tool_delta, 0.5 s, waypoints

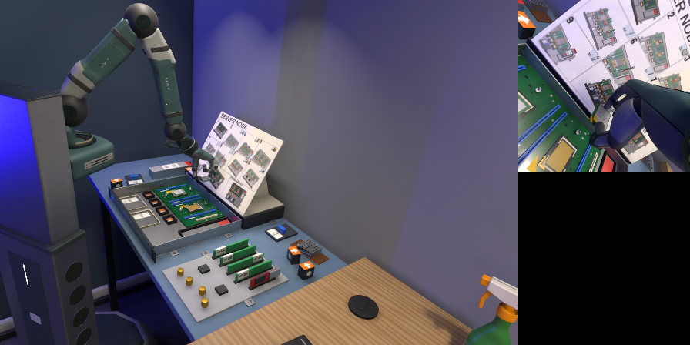R -154 589 1235, 13 98 -16, 76 0 65, 19, tips 17 23 107, 17 69 108, 7 45 63. Base. Camera 1548, 4 40 92, 100 -9 0

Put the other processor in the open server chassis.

R490481490505500501485t500505498i501494498m500500500 B500500500
